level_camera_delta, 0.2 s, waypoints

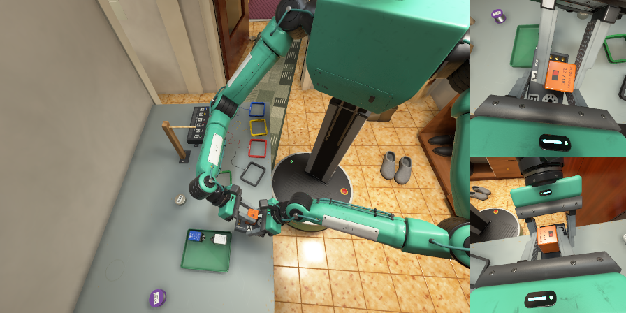R -14 741 225, 71 65 -26, -15 -22 -96, 34. L -18 784 206, -73 69 -4, 15 22 96, 65. Camera 922, -8 84 53, 99 10 0

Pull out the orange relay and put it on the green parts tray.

R500500500500500500490 L500499500500500500490
